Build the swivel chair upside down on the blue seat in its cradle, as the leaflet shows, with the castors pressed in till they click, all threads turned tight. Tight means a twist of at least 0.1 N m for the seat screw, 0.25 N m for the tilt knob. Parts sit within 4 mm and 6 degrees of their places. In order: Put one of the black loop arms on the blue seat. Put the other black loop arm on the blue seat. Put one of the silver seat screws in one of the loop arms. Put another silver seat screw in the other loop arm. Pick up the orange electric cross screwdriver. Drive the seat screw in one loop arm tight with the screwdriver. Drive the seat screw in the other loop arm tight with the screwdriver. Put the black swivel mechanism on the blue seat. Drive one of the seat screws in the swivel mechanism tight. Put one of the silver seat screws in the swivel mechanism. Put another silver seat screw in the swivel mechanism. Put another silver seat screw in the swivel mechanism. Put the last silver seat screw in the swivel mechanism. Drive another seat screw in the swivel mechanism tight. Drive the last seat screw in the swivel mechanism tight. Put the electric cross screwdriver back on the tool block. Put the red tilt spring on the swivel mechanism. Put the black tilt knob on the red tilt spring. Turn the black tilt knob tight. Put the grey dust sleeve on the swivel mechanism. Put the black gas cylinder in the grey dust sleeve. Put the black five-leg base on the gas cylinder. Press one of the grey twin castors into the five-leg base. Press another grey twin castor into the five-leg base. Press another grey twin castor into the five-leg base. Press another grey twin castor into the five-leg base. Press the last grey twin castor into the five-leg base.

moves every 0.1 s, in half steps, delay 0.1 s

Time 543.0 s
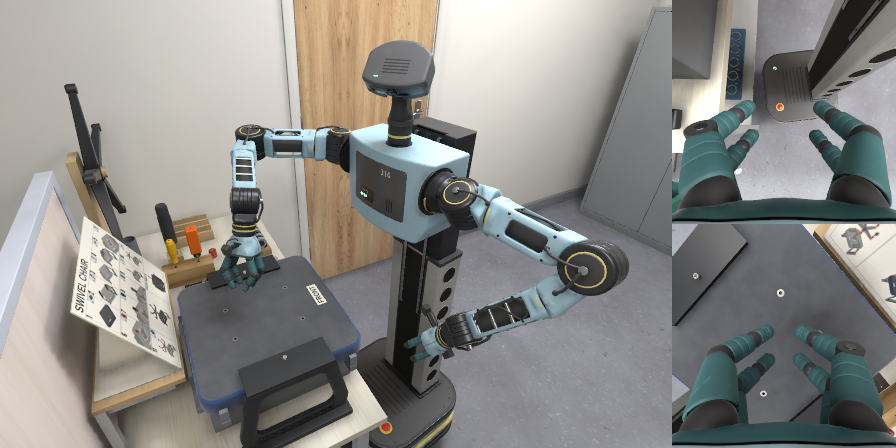C531 R436663447491595469404500529020t519482631i519519631m481518631r481482631e433600540 L557712434474583549589500546059t519538631i519462631m481462631r481538631e613606387

hold
hold
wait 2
Re499528503 Le501500502
Re501562502
R501500502e504590507
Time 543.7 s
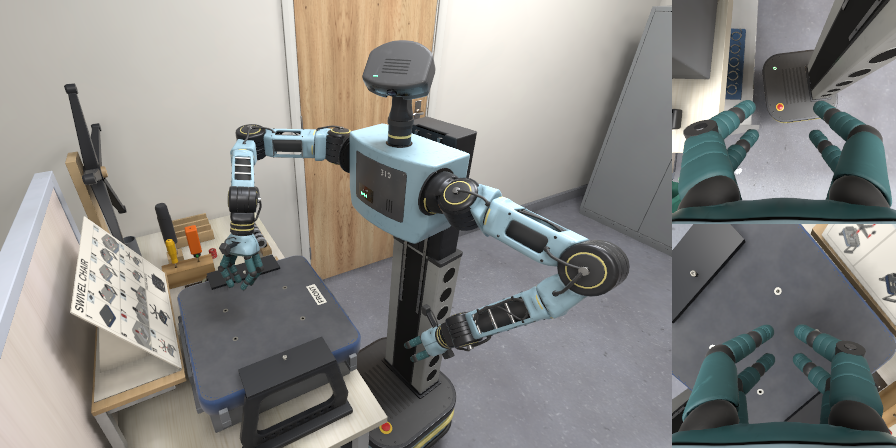C531 R435662447491595469404500529020t519482631i519519631m481518631r481482631e433603540 L557712434474583549589500546059t519538631i519462631m481462631r481538631e614606388

R499500503498500501500e511606503
Re517608498
Re525610491
Re533610484
Re541610475
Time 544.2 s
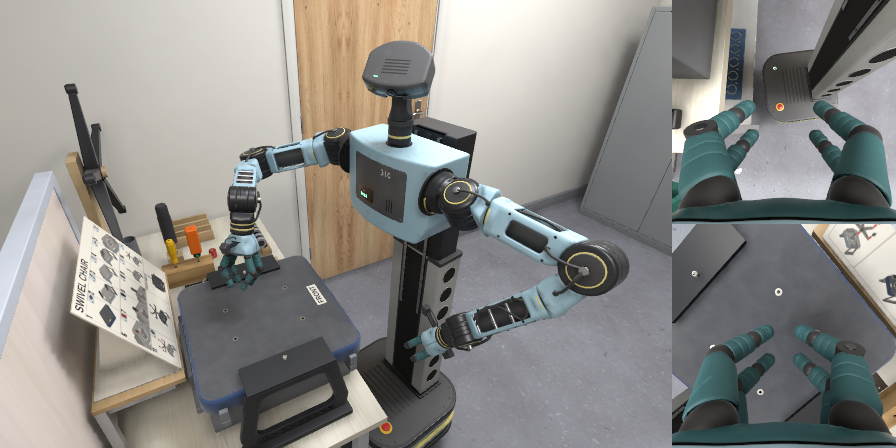C531 R435662447491594468404500528020t519482631i519518631m481518631r481482631e437625540 L557712434474583549589500546059t519538631i519462631m481462631r481538631e614606388

Re551610468
Re559608458
Re569604451
Re560580456
hold
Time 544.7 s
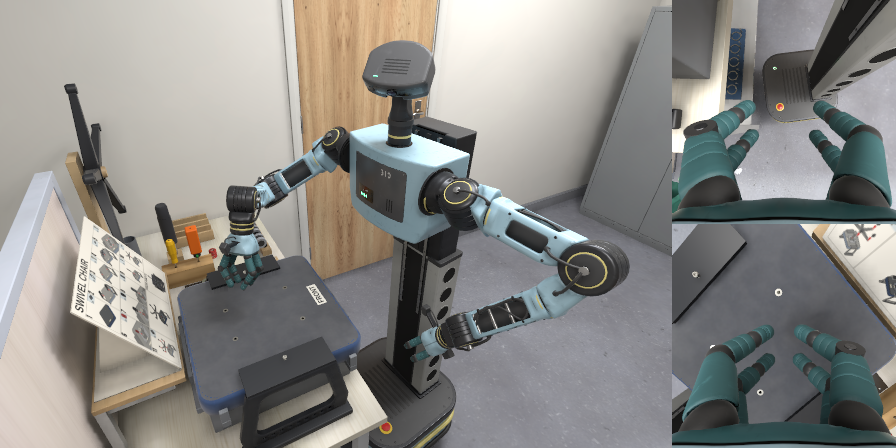C531 R435662447491594468404501528020t519482631i519518631m481518631r481482631e448646532 L557712434474583549589500546059t519538631i519462631m481462631r481538631e614606388

hold
hold
hold
R499498507
R496494523498498501500e492494523
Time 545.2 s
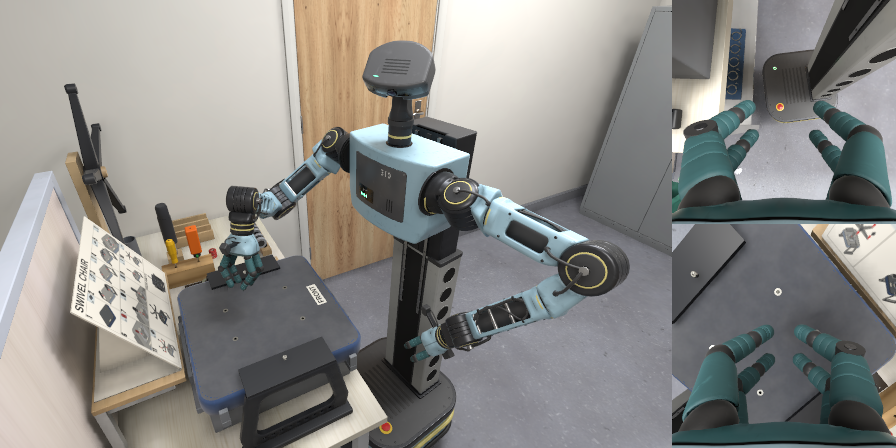C531 R435662448491594468404500529020t519482631i519518631m481518631r481482631e450648531 L557712434474583549589500546059t519538631i519462631m481462631r481538631e614606388

R489488547498496501500e483482553
R480482577496492502500e474466594
R475476605494490501500e480460622
R471472626491488500500e495462642
R469470640491486500500e515460652
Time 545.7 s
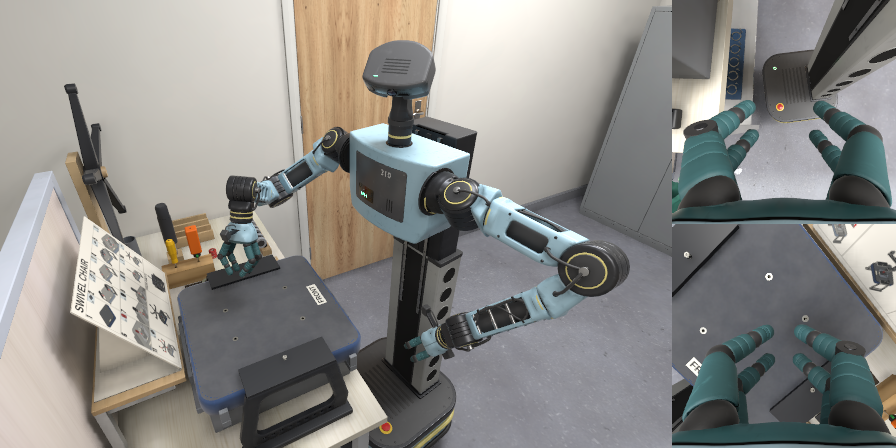C531 R431658465491593464403500523020t519482631i519518631m481518631r481482631e447643549 L557712434474583549589500546059t519538631i519462631m481462631r481538631e613606388

R469472647491484500500e531452656
R472476648492484502500e546438659
R475482650494486501500e564430654
R480486648494486501500e580450629
R489496647494486501500e600502591
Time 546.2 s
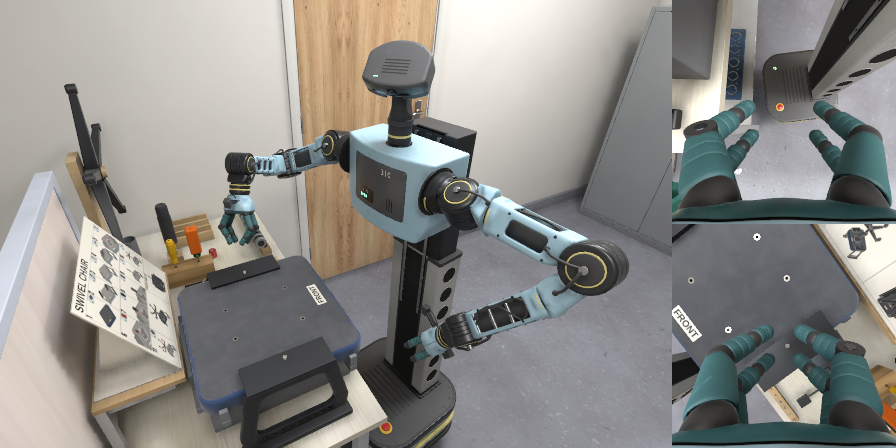C531 R425654495495590457401500513020t519482631i519518631m481518631r481482631e458632581 L557712434474583549589500546059t519538631i519462631m481462631r481538631e613606388

R496508646496486502500e613548557
R507528647498490501500e624568535
R518546645501492502500
R535566634504496500500
R547582620
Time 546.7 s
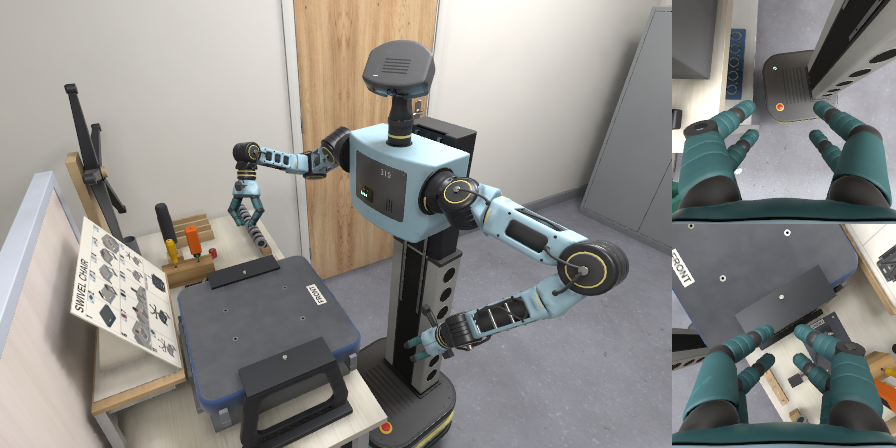C531 R428662523497588453400499506020t519482631i519518631m481518631r481482631e483644589 L557712434474583549589500546059t519538631i519462631m481462631r481538631e613606388

R560598602508502498500
R568608583511502499500
R575614566511504499500
R580618554511506499500e633506477
R583620543511508499500e628502467
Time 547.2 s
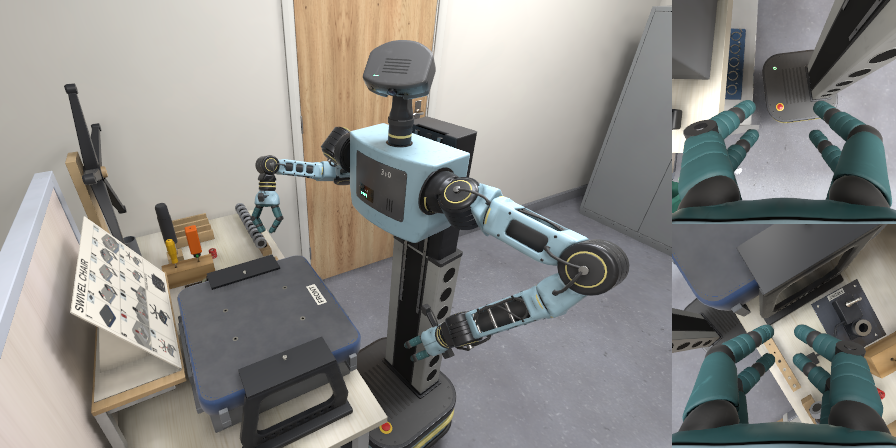C531 R440682537496590458400499508020t519482631i519518631m481518631r481482631e512648589 L557712434474583549589500546059t519538631i519462631m481462631r481538631e613606388

R584620534512508498500e617496463
R585622526512508498500e604486466
R584620520512508498500e594480467
R580616518511508499500e581480465
R576608513511508499500e567482468
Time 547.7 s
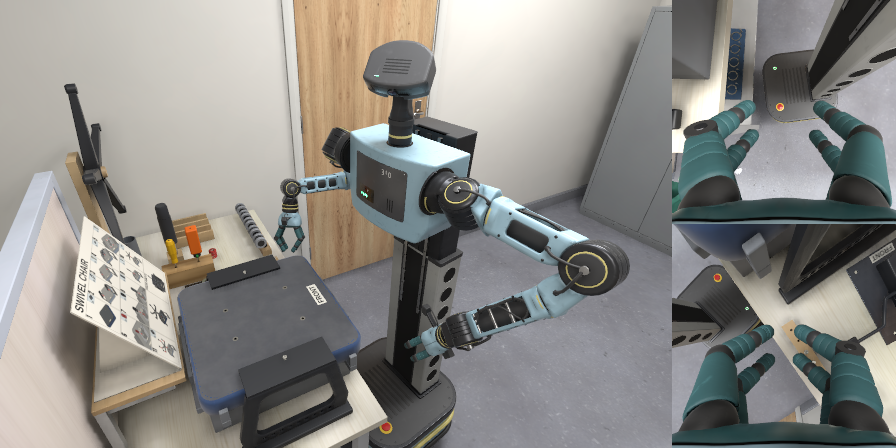C531 R457707543495593465401500513020t519482631i519518631m481518631r481481631e533646581 L557712434474583549589500546059t519538631i519462631m481462631r481538631e613606388

R565594510508508498500e547480481
R554574507506506499500e533484489
R537550505504504500500
R523532504
R513518502
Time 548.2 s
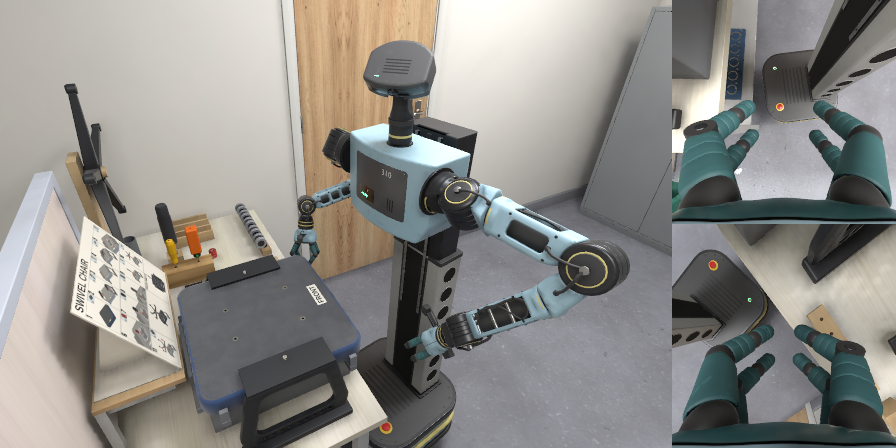C531 R468722544494595469402499517020t519482631i519518631m481518631r481482631e540643578 L557712434474583549589500546059t519538631i519462631m481462631r481538631e614606388

hold
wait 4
R498500501
R497500499
hold
hold
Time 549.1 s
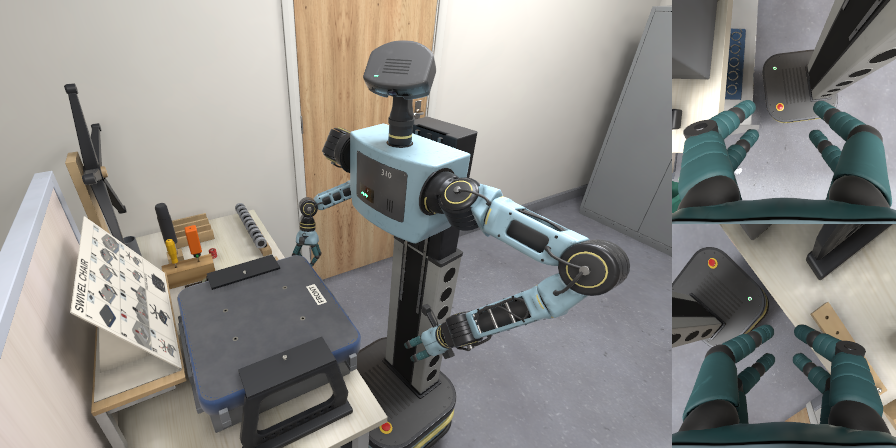C531 R468723544494595469402499517020t519482631i519518631m481518631r481482631e541643578 L557712434474583549589500546059t519538631i519462631m481462631r481538631e614606388

hold
L485502518503500501500t500504500i500496500m500496500r500504500
L467506536504498503500
L444508560507496505500i500496500m500496500
L429510575509496504500
L428510581510496506500
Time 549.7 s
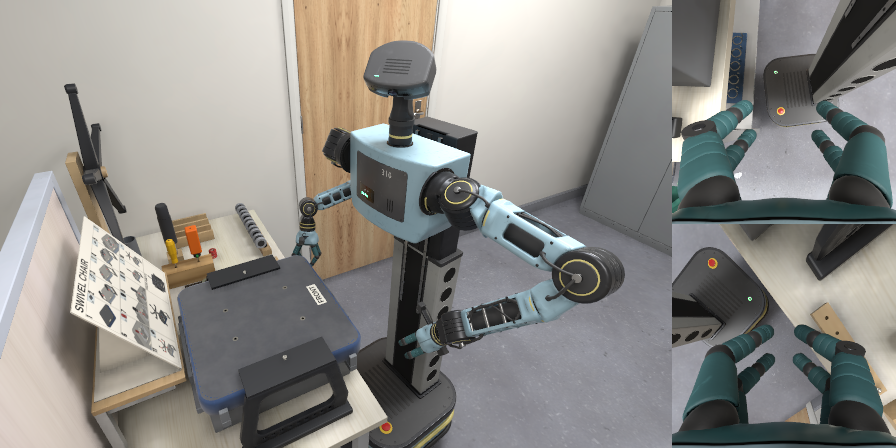C531 R468723544494595469402499517020t519482631i519518631m481518631r481482631e541643578 L551713441472582551588500547067t519542631i519459631m481459631r481541631e606613383

L432510576510496506500
L445508562509496504500
L460504547506498503500
L477502529504498503500
hold
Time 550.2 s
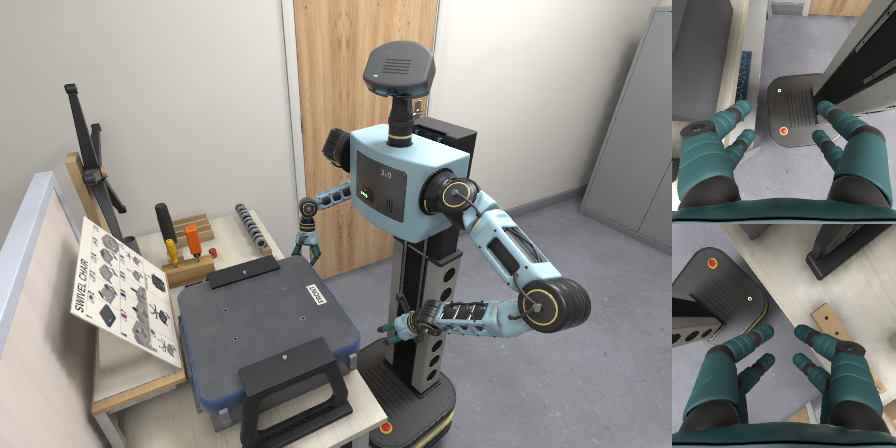C531 R468723544494595469402499517020t519482631i519518631m481518631r481482631e541643578 L539715454469578555587500549067t519542631i519458631m481458631r481542631e596624381

hold
hold
hold
hold
B500496499
B499489497
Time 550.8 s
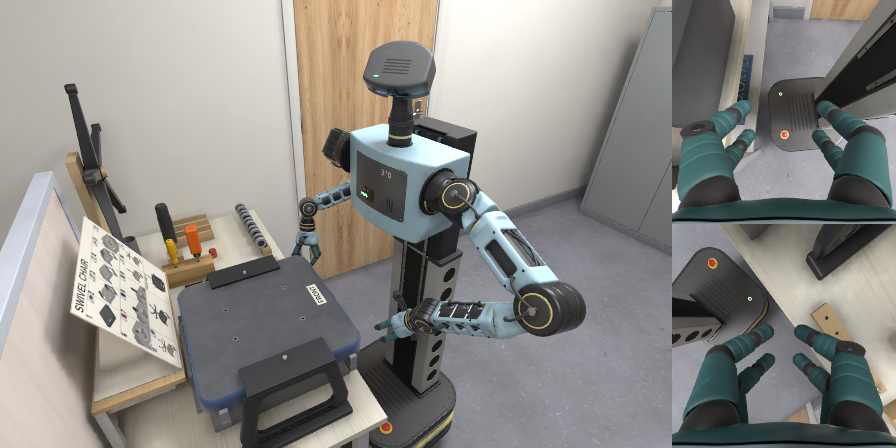C531 R468723545494595469402499518020t519482631i519518631m481518631r481482631e540643578 L538715455468577555587500549067t519542631i519458631m481458631r481542631e595624381

B497480495
B496472493
B495465491
B495458489
B494452488
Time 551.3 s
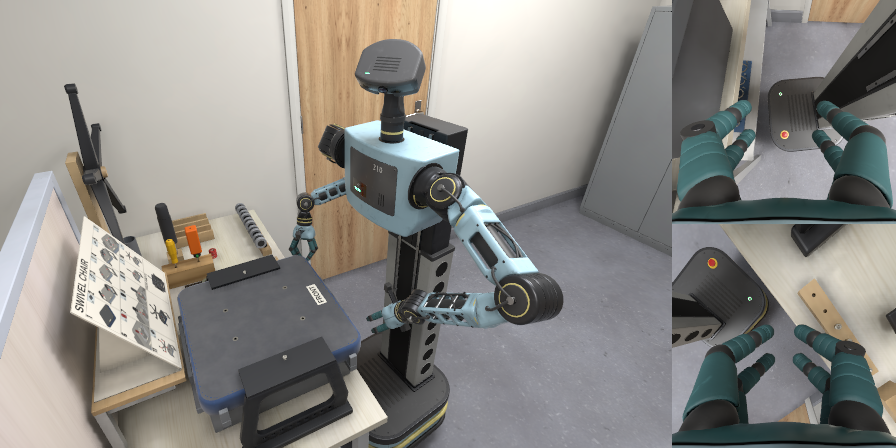C531 R462723561493595470402499520020t519482631i519518631m481518631r481482631e535643593 L530715470470577556588500547067t519542631i519458631m481458631r481542631e584624394

B493446486
B492441485
B491437483
B491434483
B491431482
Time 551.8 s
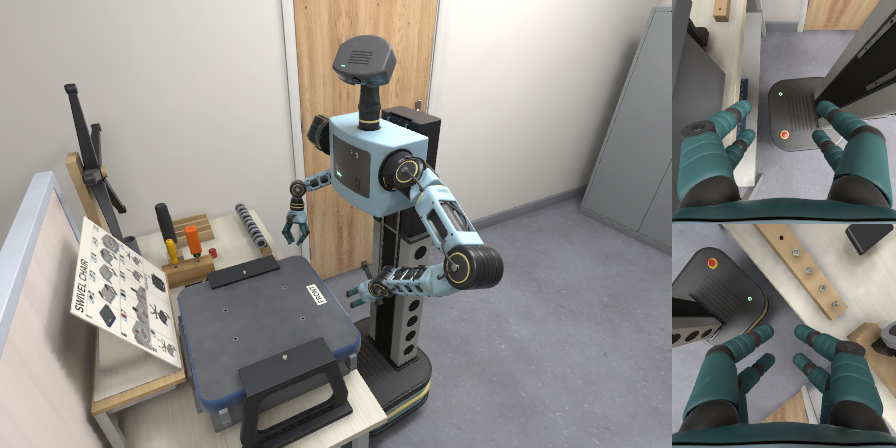C531 R452723591491595470403499525020t519482631i519518631m481518631r481482631e526643622 L515715496473577558591500542067t519542631i519458631m481458631r481542631e563624421

B490430482
B490429482
B490430482
B491431482
B491434483
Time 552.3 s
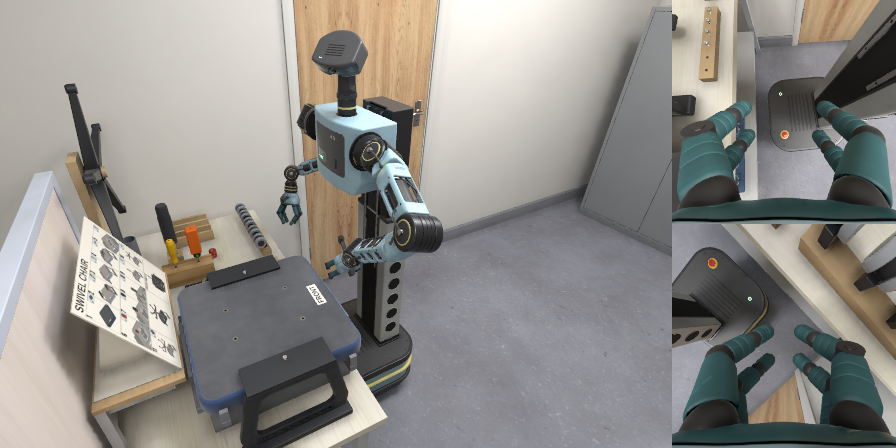C531 R440723636489595470405499532020t519482631i519518631m481518631r481482631e517643657 L496715536477577559594500535067t519542631i519458631m481458631r481542631e541624454

B491437484
B492441484
B493446486
B494452488
R501498497502500499500 B494459489
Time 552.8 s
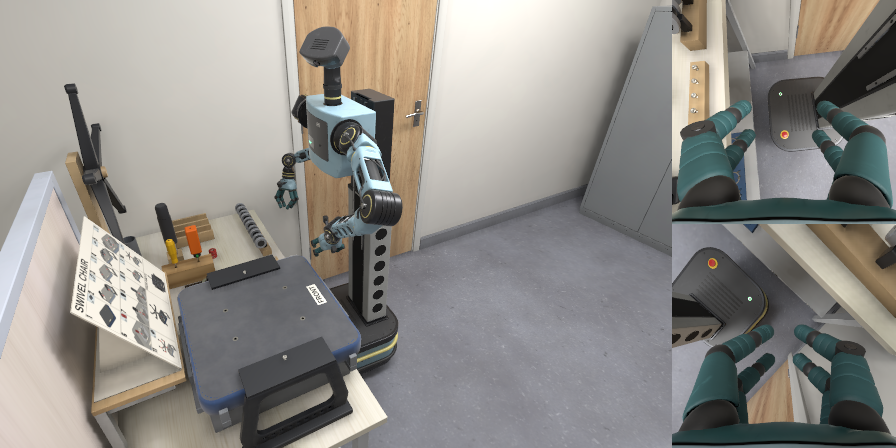C531 R434723667488595471407500537020t519482631i519518631m481518631r481482631e512643686 L485715564481577560595500531067t519542631i519458631m481458631r481542631e524624482

R501498497 B495466491
B497473493
B498481495
B499489497
hold
